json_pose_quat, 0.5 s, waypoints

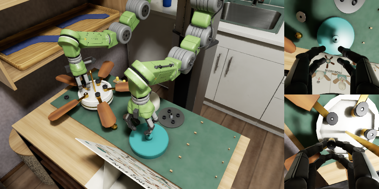R 603 -58 108, 0 0 -100, 11 99 0, 16, tips 20 -16 145, 18 16 145, -18 5 141, -18 -4 140. L 534 348 139, 0 0 -100, -50 87 0, 31, tips 19 23 146, 18 -24 147, -18 -23 146, -18 24 147. Base. Camera 812 760 786, -41 -59 -69, -81 59 -3
{"right": {"position": [0.603, -0.058, 0.108], "rotation": [0.002, -0.057, -0.998, 0.001], "gripper": 0.016, "thumb": [0.020, -0.016, 0.145], "index": [0.018, 0.016, 0.145], "middle": [-0.018, 0.005, 0.141], "ring": [-0.018, -0.004, 0.140]}, "left": {"position": [0.534, 0.348, 0.139], "rotation": [0.001, -0.259, 0.966, 0.001], "gripper": 0.031, "thumb": [0.019, 0.023, 0.146], "index": [0.018, -0.024, 0.147], "middle": [-0.018, -0.023, 0.146], "ring": [-0.018, 0.024, 0.147]}, "base": [0.000, 0.000, 0.000]}

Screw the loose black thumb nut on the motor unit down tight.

{"right": {"position": [0.604, -0.064, 0.110], "rotation": [-0.002, -0.233, -0.973, 0.002], "gripper": 0.001, "thumb": [0.018, 0.020, 0.122], "index": [0.018, -0.033, 0.108], "middle": [-0.018, -0.031, 0.112], "ring": [-0.018, 0.031, 0.112]}, "left": {"position": [0.535, 0.348, 0.139], "index": [0.018, -0.023, 0.147], "ring": [-0.018, 0.024, 0.146]}}
